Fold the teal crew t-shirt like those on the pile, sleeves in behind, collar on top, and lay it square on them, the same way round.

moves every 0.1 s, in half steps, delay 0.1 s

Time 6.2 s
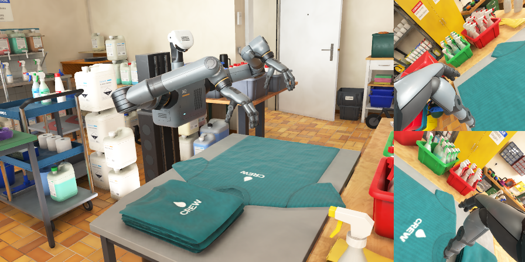C517 R538582541500600500582500443096t517487622i529606624m506607625r482607621e432558547 L593567627501600500417501556096t517513622i529394623m506393625r482393621e584557724

hold
R501500501
R503500506504502499500
R507500516511504494500
R511500526519506490500e496498501
R515500536524508488500e494492503
R519498545531512483500e494494503
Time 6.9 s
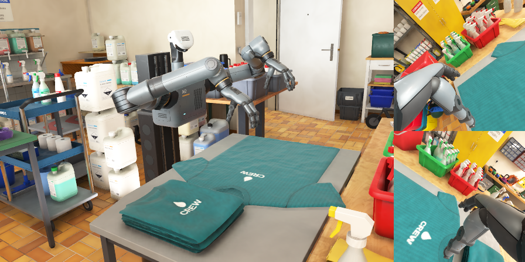C517 R540582546506599511580502440096t517487622i529606624m506607625r482607621e431557547 L593567627501600500417501556096t517513622i529394623m506393625r482393621e584558724

R523494553541516482500e496498501
R525490557550520482500e496498501
R528484563557524481500e496498501
R528476565565528481500e494496503
R528468563575534483500e493494504
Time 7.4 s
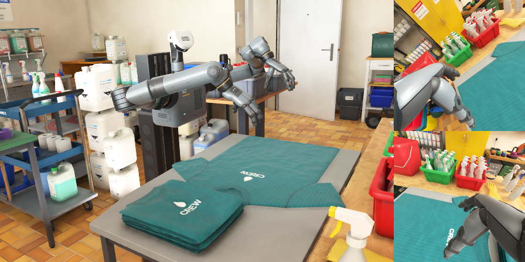C517 R547579563527582550569519431096t517487622i529606623m506607625r482607621e430556548 L593567627501600500417501556096t517513622i529394623m506393625r482393621e584557724

R529458556584538485500e493494504
R531450546591542490500e494494503
R531446531599546496500e494494503
R531446515606550500500e493494504
R530446493612554503500e489494506
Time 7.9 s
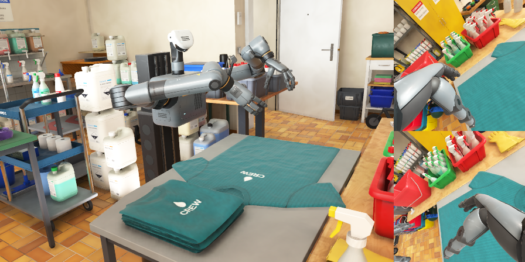C517 R557564577560519578546571447096t517487622i529606623m506607625r482607621e429555549 L593567627501600500417501556096t517513622i529394623m506393625r482393621e584557724

R529450472619556507500e491492506
R527460454623558511500e491498503
R525470434627560513500e491500503
R524476410633562510500e494498503
R523476389636566504500
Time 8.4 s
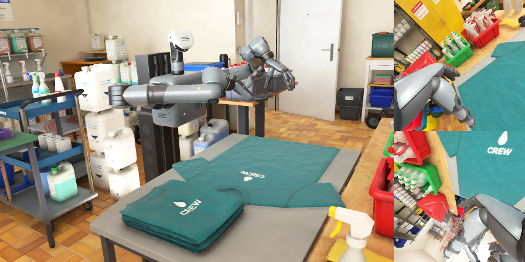C517 R566550562592464517529590533096t517487622i529606623m506607625r482607621e427554549 L593567627501600500417501556096t517513622i529394623m506393625r482393621e584558724

R520476374633568496500
R511484366627568490500
R502502367623568489500
R492522380619568490500e520508492
R484546398615564491500
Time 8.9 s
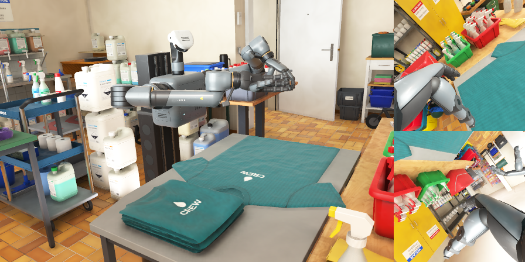C517 R568549523571500429570510570096t517487622i529606623m506607625r482607621e431555548 L593567627501600500417501556096t517513622i529394623m506393625r482393621e584558724

R478564421610562493500
R475572443603560497500
R474578467595556500500
R472578486586552502500
R473574501578548505500
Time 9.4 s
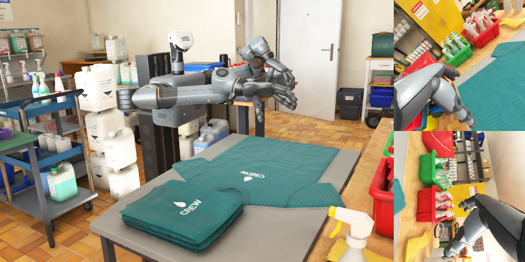C517 R561572507529573439594466504096t517487622i529606623m506607625r482607621e436558546 L593567627501600500417501556096t517513622i529394623m506393625r482393621e584558724

R473564512568544506500
R476556521559540509500
R479548524549534510500
R481538524541526510500
R484528521531522509500
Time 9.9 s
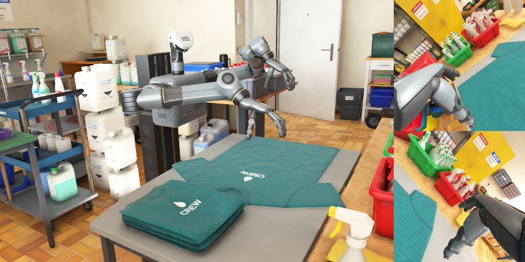C517 R553589513506599484588487453096t517487622i529606623m506607625r482607621e440559545 L593567627501600500417501556096t517513622i529394623m506393625r482393621e584558724

R488520517524516507500
R493512513516510504500
R496506507508506503500
hold
hold
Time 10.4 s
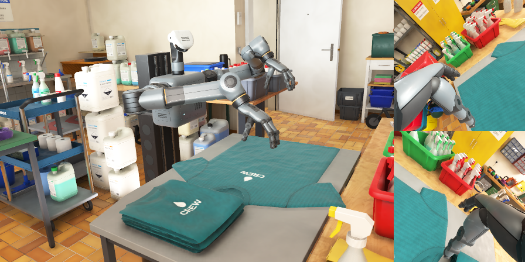C517 R550593517500600501582500443096t517487622i529606623m506607625r482607621e441559545 L593567627501600500417501556096t517513622i529394623m506393625r482393621e584558724

R501502499 L504506501
R501508499t500502501i500498501m500498500r500498500 L513512502r500502500
R503516497t500505502i500497501 L521522502t500495501i500503501m500502500
R504520496t500501501i500498501m500498500 L527530502t500498501i500502501r500502500
R504526493t500505501i500497501m500497500r500498500 L534538503t500492502i500506502m500505500r500502500
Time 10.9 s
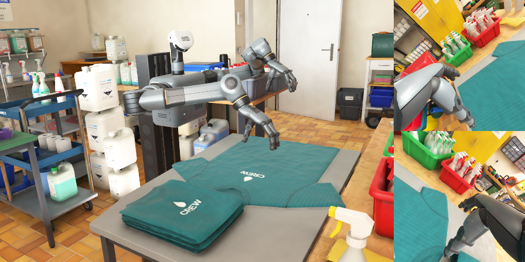C517 R551596516500600501582500443096t517490623i529604624m506605625r482605621e442561545 L596571627500600500418501557096t517510623i529395624m506394625r482395621e584560726

R504530490t500513503i499492502m500493500r500496500 L541544505t500499501i500503501r500503500
R504534490t500501500i500498500m500496500 L545548503
R506534492t500500499i500500499 L545550503t500499500i500501500m500502500r500502500
R506534492t500499500i501505499m500499500r500497500 L545550503t500495501m500501500r500502500
R506534492t500509502i500501500m500497501r500495500 L545550503t500486503i500505501m500503500r500504500
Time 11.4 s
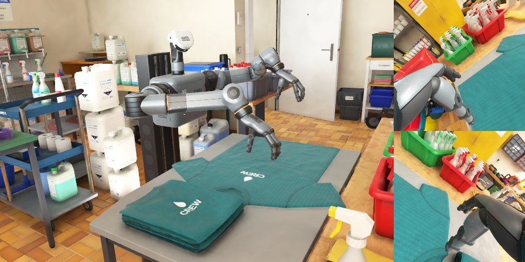C517 R552604514500600501582500443086t517495624i528596627m506600625r483601621e443564544 L608584628500600500418500557091t517507623i528401626m506399625r482398621e583565729

R506532492t500502500i500501498m500497500 L545550503t500498500i500500499m500503500
R506534492t500501499m500495500r500496500 L545550503t500497501r500504500
R506534492 L545550503t500508498i501492497m500502500r500502500
R504534490t500501499i500497499m500496500r500496500 L544548502t500503499i501495498m500504500r500504500
R504534493t500504501i500497501m500499500 L544548502i500496498e500510500
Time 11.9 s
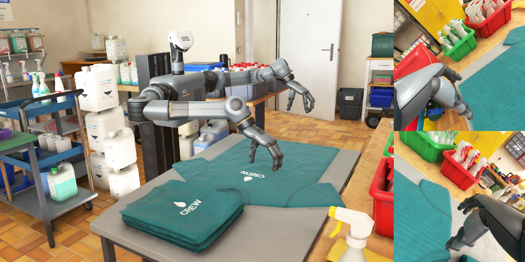C517 R554614511500600501582500443080t517499624i528597625m506595625r483595621e445568544 L621597629500600500418500557082t517503625i528405627m506402624r483403621e583571731

R504534493t500514501i499491501m500496500r500497500e507508499 L544550505500500500500t500498499i500500498m500505500r500504500
R503532492t500501500i500499500m500500499 L544548505t500497500i500502498m500503500
R503532494t500507500i500495500m500497500r500498500 L540552503t500496500i500504498m500503500r500503500
R503536497t500495499i500501499 L537556503t500496500i500500499m500502500
R503534497t500501500i500499500r500498500 L530556502t500496500i500503500m500503500r500503500
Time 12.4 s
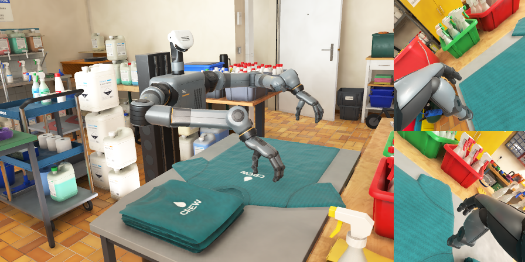C517 R555623510500600501582500443067t517507624i527590625m506591624r483591621e446571544 L632612630500600500418500557075t517501624i528409625m506408624r483408621e583575730

R500536497t500512499i500493500m500495500 L524560502t500496500i500502500r500502500
R501536499t500499500i500499500m500499500r500498500 L520562503t500493500i500505500m500503500r500502500
R501534499t500506500i500495500m500497500 L517562503t500499500i500501500
R500532497t500494500i500502500m500499500r500498500 L514562503t500496500i500502500m500502500r500502500
R501528499i500501500 L510554502t500488500i500507500m500505500
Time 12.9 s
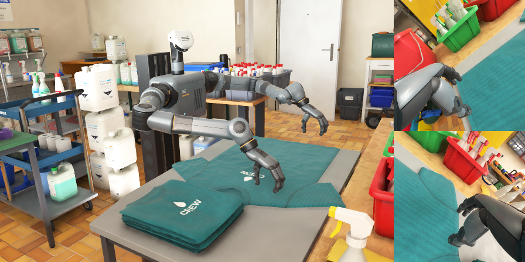C517 R556633509500600501582500443060t517510624i527586625m506588625r484589621e448576544 L639629631500600500418500557066t517494624i527412625m506412624r484411621e582583728

R500524500t500496499 L508542500t500499500i500501500m500501500
R499516499 L507532501
R500510500 L504520501
R500506500 L503510500
R500502500
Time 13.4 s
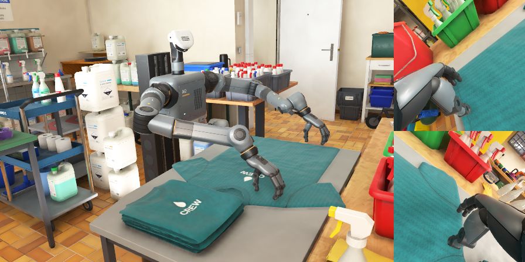C517 R556638509500600501582500443064t517507623i527587625m506587625r484588621e448578544 L641638631500600500418500557063t517493624i527413625m506413624r484412621e581586727

hold
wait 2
R500502500 L499502501
R500506503 L499506501
R499510504 L499510501
R500512503 L499512501
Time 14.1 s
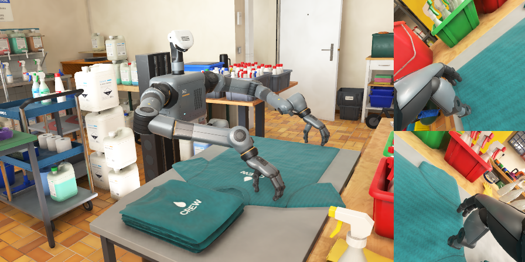C517 R556639509500600501582500443064t517507623i527587625m506587625r484588621e448578544 L641639631500600500418500557063t517493624i527413625m506413624r484412621e581587727

R500514503 L499514501
R499514501 L499512501
R499510501 L499510501
R499508501 L499508501
R500504503
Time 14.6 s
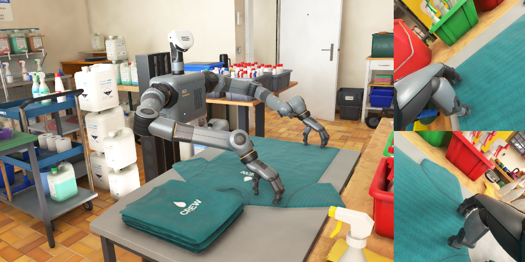C517 R556643509500600501582500443064t517507623i527587625m506587625r484588621e448580544 L640643631500600500418500557063t517493624i527413625m506413624r484412621e581588727

hold
L500500500
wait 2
R500502500 L500502500
R500504500 L500504500
R500504500 L499504501
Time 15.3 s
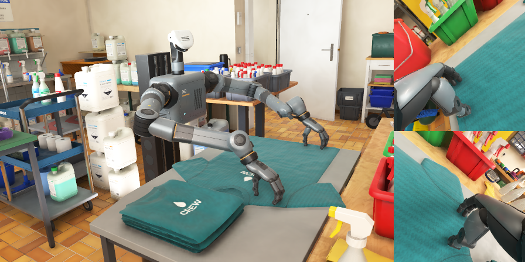C517 R556644510500600501582500443064t517507623i527587625m506587625r484588621e448580544 L640643631500600500418500557063t517493624i527413625m506413624r484412621e581588727

hold
L500500500
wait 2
R500502500 L500502500
R500504500 L500504500
hold
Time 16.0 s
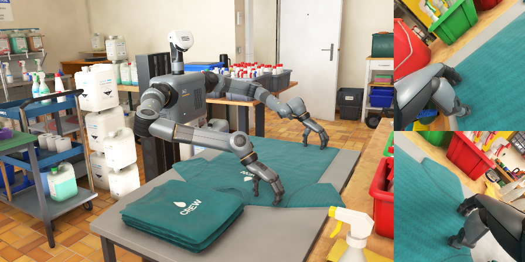C517 R556644510500600500582500443064t517507623i527587625m506587625r484588621e448581545 L640644631500600500418500557063t517493624i527413625m506413624r484412621e581589727

hold
R500504500499498499500m500501500 L500506500
R499506501 L499506501499500499500
R499506501499500499500 L499506501
Lt500501500
Ri500499499 Lm500499500
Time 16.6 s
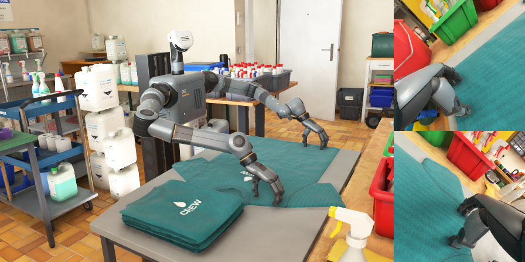C517 R556644510502600499582498443064t517507623i527587625m506587624r484588621e448581545 L640644631501600499418502557063t517493624i527413625m506413624r484412621e580589728

hold
Rt500501500i500499500m500499500r500498500 Lt500500499i500501499m500501500r500502500
Rt500506500i500497500r501494500 Lt500497500i500501500r501506500
Rt500511500i500494501m500497500r501493500 Lt500485499i499508500m500505500
Rt501514500i499493500m500496500 Lt501474497i499515499m500509499r500505500
Ri500494500m500496500r500497500 Lt501476497i499514499m500509499r500504500
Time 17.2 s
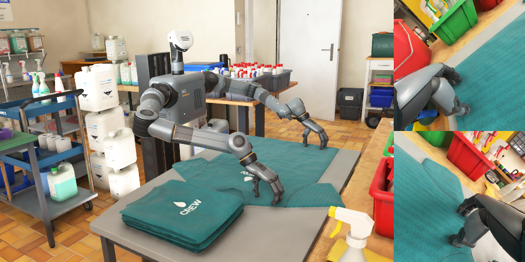C517 R556644510501600499582498443053t517514623i527582625m506585624r484581621e448581545 L640644631501600499418501557046t517481623i527420625m506417624r484418621e580589728

R500506497t501508500i500495500m500495500r500496500 Li499511499m500509500r501508500
Rm500496500r500495500 Lt500497500m500507500r501510500
Rt500502500m500497500 Lt500502501i500503500
Rt500499500i500501500m500499500r500499500 Lt500508502i500497501m500499501r500501500
Rt499494500i500503500m500501500r500504500 Lt499515502i501491501m500494501r499493500
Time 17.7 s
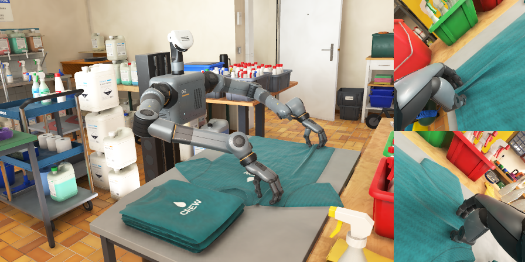C517 R556644510502600499582498443043t517520623i526577625m506580625r485576621e448581545 L640644631501600499418502557025t518470622i526430624m506427624r485428621e580589728

Rt499493500i500504500r500505500 Lt499517502i501489501m500492501r499490500
Rt499493500 Lt499515501i501490500m500492500
Rt500494500i500502500r500502500 Lt500512500i501494500m500494500
Rt500495500 Lt500509500i500496500
Rt500496500i500501500 Lt500507500
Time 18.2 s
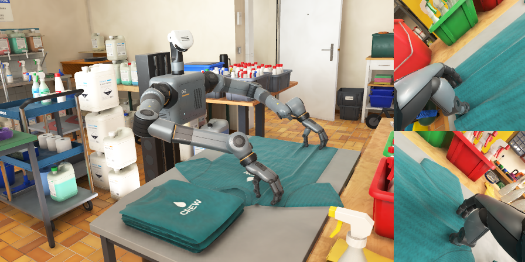C517 R556644510502600499582498443052t517512623i527581625m506581624r484581621e448581545 L640644631501600499418501557055t517489623i527417625m506417624r484419621e580589728

Rt500501500i500499500r500497500 Lt500499500i500499500r500503500
Rt500510500i500496500m500498500r501494500 Lt501488499i500505500m500502500r500504500
Rt501518498i499491499m500496499 Lt501475497i499512499m500506500
Rt502522497i499489499m500494499 Lt503465492i499519497m500509498
Rt502519496i499489498m500492499r500496500 Lt503469491i499518496m500511498r500504500
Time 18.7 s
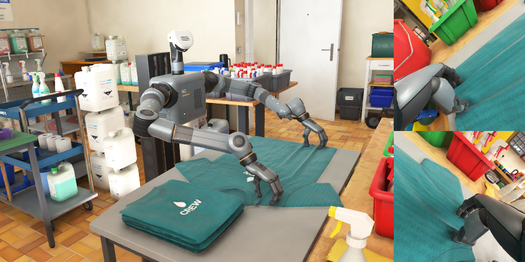C517 R556644510502600499582498443033t517526622i526573624m506577624r485575621e448581545 L640644631501600499418501557027t518469621i526428624m506422624r485422621e580589728

Rt500509498r500495500 Lt501484496i499512498m500509499r501507500
Rt499500501i500497500m500495500r501493500 Lt499501502i500504501r501509500
Lt499507504i500500501m500503501
Rt499493502i500503501m500500501r500500499 Lt499512504i500496501m500499501r500501500
Rt499488502i501506501m500503501r500505500 Lt499519504i501491501m500495501r500495500
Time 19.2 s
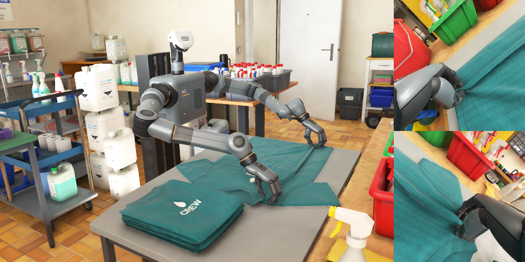C517 R556645510502600499582498443020t517532622i525568624m506571624r486568621e448581545 L640644631501600499418501557011t518461620i525436623m506431623r485431621e580589728

Rt499486502i501507501m500504501r499507500 Lt499520504i501489502m500494502r499493500
Rt500487502i501507501m500504501 Lt499517503i501490502m500494502
Rt500490501m500503501 Lt499513501i501493501m500496501
Rt500492500i500503500m500502500 Lt499510500i500495500m500497500
Rt500494500i500502500 Lt499508500
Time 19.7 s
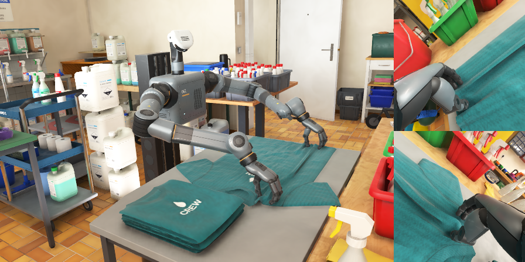C517 R556644510502600499582498443041t517518623i526576625m506576625r485575621e448581545 L640644631501600499418501557041t517482623i526424625m506425625r485424621e580589728

Rt500502500i500499500m500499500r500496500 Lt499503500i500498500r500501500
Rt501513498i500494499m500496499r501494500 Lt501488499i500506500m500503500r500506500
Rt502525495i499487498m500493498 Lt502475495i499513498m500506499
Rt503532490i499483496m500491497 Lt503465490i498519496m500510498
Rt502525492i499486497m500491498r500498500 Lt503471490i499517496m500510498r500503500
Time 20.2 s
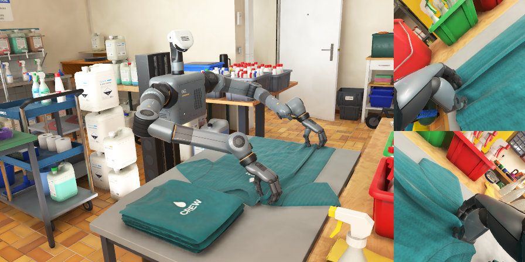C517 R556645510501600499582498443011t518539619i525564623m506569623r485570621e448581545 L640644631501600499418501557013t518462619i525435623m506430623r485430621e580589728

Rt501511497r500496500 Lt501487496i499509498m500507499r500505500
Rt500499502i500497500m500497501r500495500 Lt500500501i500504499m500504500r501506500
Rt499495503i500499500r501494500 Lt499504503i500502500r501506500
Rt499495503i500499501 Lt499505503m500501501r500503500
Rt499492503i500501501m500500501r500499500 Lt499508503i500499501m500499501r500499500
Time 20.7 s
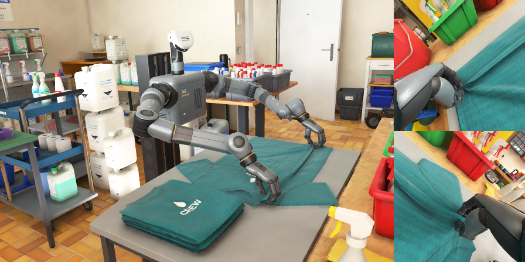C517 R556645510502600499582498443005t518541620i525561623m506564623r486563621e448581545 L640645631501600499418501557004t518458620i525438623m506436623r486437621e580589728

Rt499490503i500503501r500502500 Lt499511503i500498501
Rt499489503i500504502m500501502r500503500 Lt499512503i500497502m500499501r500498500
Rt499494502m500502501r500499500 Lt499507502i500499501m500501501r500501500
R500504500t500502500i500499500m500501500r500496500 Lt500497500m500500501r500504500
Rt501511497i500494498m500497499r500495500 Lt501486496i500505498m500502499
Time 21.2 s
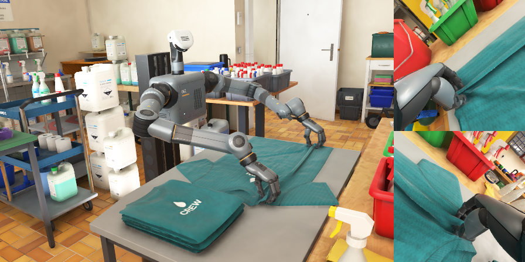C517 R556644510502600499582498443015t517533623i525564625m506565624r486563621e448581545 L640644631501600499418502557014t517468623i525437624m506436624r486437621e580589728

Rt501513497i499493498m500496499 Lt502481494i499508497m500504498
Rt502516494i499492497m500495498 Lt503479492i499511497m500506498r500502500
Rt502518492i499490496m500494498r500499500 Lt502482492i499511496m500506498
Rt503522489i499486495m500492497r500499500 Lt503479490i499513495m500507498
Rt503522489 Lt503478489i499514495m500508498r500501500
Rt503523488i499485494r500499500 Lt503478488i499515494m500508497r500502500
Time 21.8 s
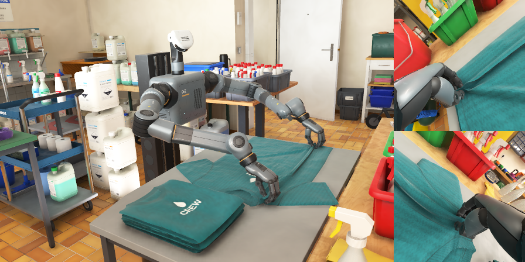C517 R556645510502600499582498443001t518543621i525560623m506561623r486559621e448581545 L640644631501600499418502557001t517456620i525440623m506438624r486441621e580589728

Rt503524488i499484494m500492497r500498500 Lt503477488i499516494m500509497
hold
Lr500501500
Rm500491497r500499500 Lt504476488
Lr500501500
Rr500499500 Li499517494
Rt503525487i499483493 Lm500510496
Lr500501500
Lt504475487
Rr500499500 Li499517493
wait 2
R500498500 L501500501
R500492500 L501492501
R501480499 L500482500
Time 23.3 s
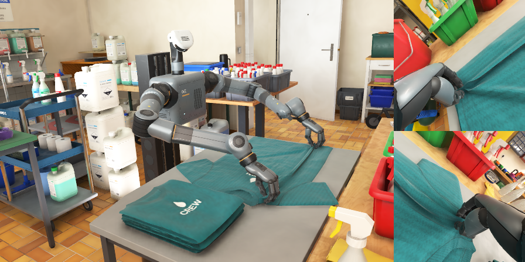C517 R556644510501600499582498443001t518543621i525560624m506561624r487556621e447581545 L640644631501600500418501557001t517456621i525440624m506439624r487444621e580589728

R499470499501500501500m500491496e501476496 L500472500
R497466500e500476497 L499466501e506478503
R499464501 L499464501501500501500
R499464501 L501462501
R497462500500500503500 L499464501500502503500
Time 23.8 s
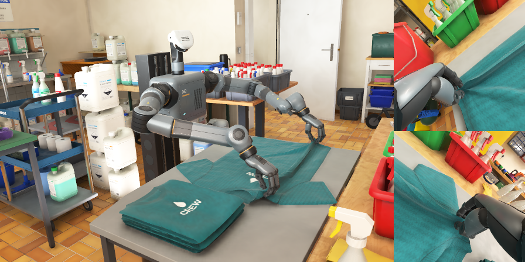C517 R555636510501600500582499443001t518543621i525560624m506561624r487556621e446576544 L640636632501600500418500557001t517456621i525440624m506439624r487444621e581584729

R497462500 L497462503
R497462503 L497462503500500500500
R496462504 L497462503
R494462503 L496462504
R496462501 L496462504
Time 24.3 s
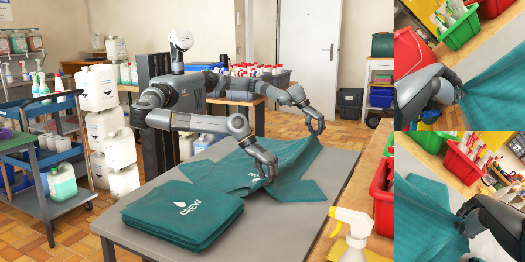C517 R554626510500600500582500443001t518543621i525560624m506561624r487556621e445571544 L639626632500600500418500557001t517456621i525440624m506439624r487444621e582580730

R496462501 L496462504
R497462503 L497462503
R496464501 L497464503
R496466501 L497466503
R497468503 L497468503
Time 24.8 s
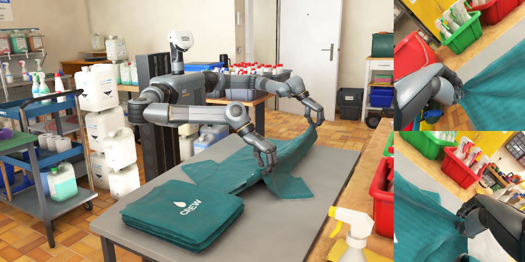C517 R553616511500600500582500443001t518543621i525560624m506561624r487556621e444567544 L638615633500600500418500557001t517456621i525440624m506439624r487444621e582576731

R497476503 L497476503
R497484500 L499484501
hold
hold
R500500500
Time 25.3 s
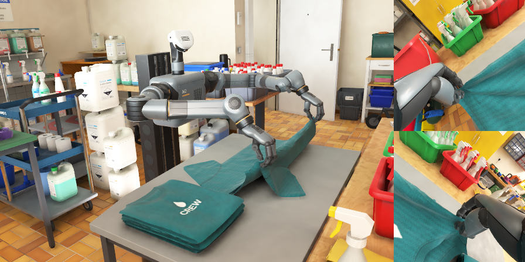C517 R553611511500600500582500443001t518543621i525560624m506561624r487556621e443566544 L638611634500600500418500557001t517456621i525440624m506439624r487444621e582575731

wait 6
L499498501
hold
hold
hold
hold
R499494501 L500496500
R497488503 L499490501
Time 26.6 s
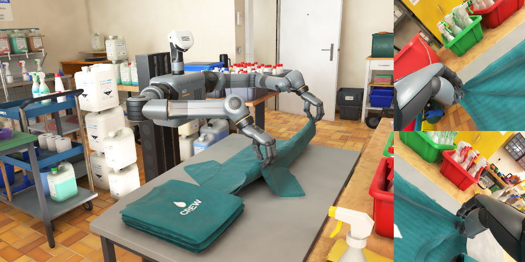C517 R553611511500600500582500443001t518543621i525560624m506561624r487556621e443566544 L637611634500600500418500557001t517456621i525440624m506439624r487444621e582575731

R496482501 L497482503
R496478501 L497476503
R497470503 L497470503
R496464504 L496466504
R493458504 L494458506e501476501
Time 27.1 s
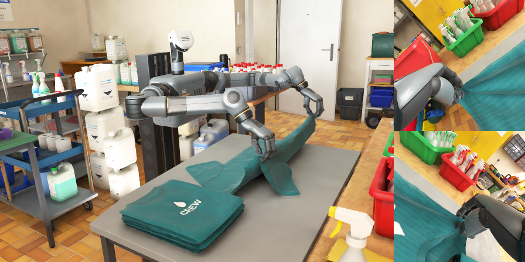C517 R552604512500600500582500443001t518543621i525560624m506561624r487556621e442564544 L637604634500600500418500557001t517456621i525440624m506439624r487444621e582572732

R493454504 L493452504
R493450504e497476503 L491452506i499518493
R493450504 L494452506
R493450504 L494450506
R493452504 L494450506
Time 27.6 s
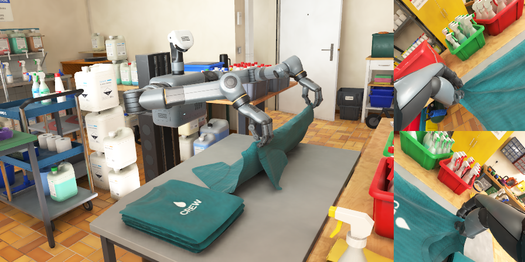C517 R550590513500600500582500443001t518543621i525560624m506561624r487556621e442558545 L635590636500600500418500557001t517456621i525440624m506439624r487444621e582566732

R493450504 L493450504m500511496
R493448504 L493450504
R493450504 L494450506r500501500
R493450504 L494450506
R494450506 L494450506
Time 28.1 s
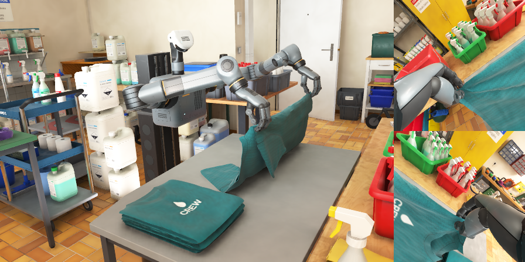C517 R548577514500600500582500443001t518543621i525560624m506561624r487556621e442555545 L633577637500600500418500557001t517457621i525440624m506439624r487444621e582562731

R493450504 L494450506
R494450503 L496448504
R496450504 L494450503
R497450503 L496450501e500476489
R496450501 L497450503
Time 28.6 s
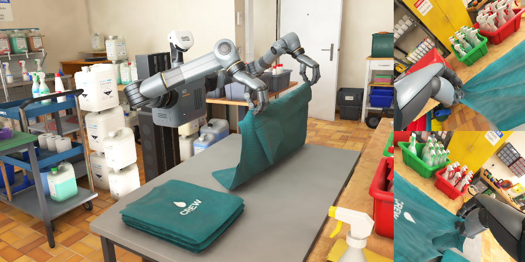C517 R546563515500600500582500443001t518543621i525560624m506561624r487556621e445552546 L632563638500600500418500557001t517457621i525440624m506439624r487445621e583557728

R496450501 L499450504
R499448501e517478503 L499450501
R500450500 L499450501
R499450501 L499450501
R499450501 L499450501
